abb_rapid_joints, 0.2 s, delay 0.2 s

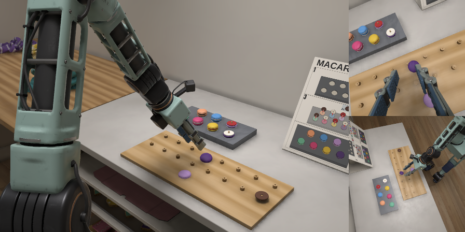R joints -19 23 -9 119 -58 18 -91, 580 22 886, 52 -22 -83, -41 -91 -1, 43. Torso joints 275. Camera -259 -383 1421, 78 43 -44, 47 -88 -3
MoveAbsJ [-19.1,22.5,-8.7,119.1,-58.5,18.1,-90.7], vmax, fine, tool0;
g_MoveTo 42.9;
Set_torso [275.4];

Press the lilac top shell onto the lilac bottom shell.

MoveAbsJ [-30.6,16.4,-21.0,133.1,-77.0,11.4,-73.6], vmax, fine, tool0;
